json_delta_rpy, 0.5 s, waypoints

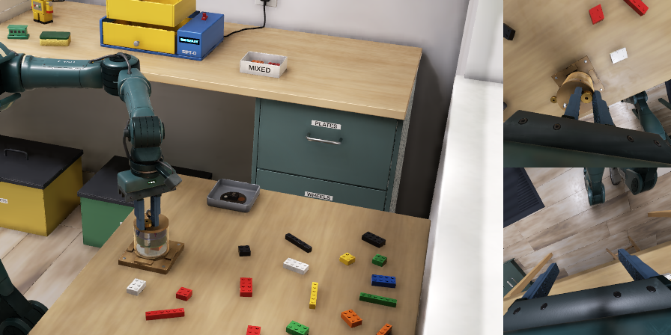R 341 -239 165, 0 0 -100, 0 100 0, 110. L 539 133 105, 0 0 -100, -54 -84 0, 21. Base. Camera 1274 -1007 946, -36 81 -46, 90 43 5

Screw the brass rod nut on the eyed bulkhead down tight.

{"right": {"position": {"x": -0.1, "y": 0.1, "z": 0.0}}, "left": {"position": {"x": -4.2, "y": -2.0, "z": -0.1}, "rotation": {"roll": 0.0, "pitch": 0.0, "yaw": -65.9}, "grip": 0.00}, "base": {"forward": -0.1, "left": 0.1, "turn_left": 0.0}}
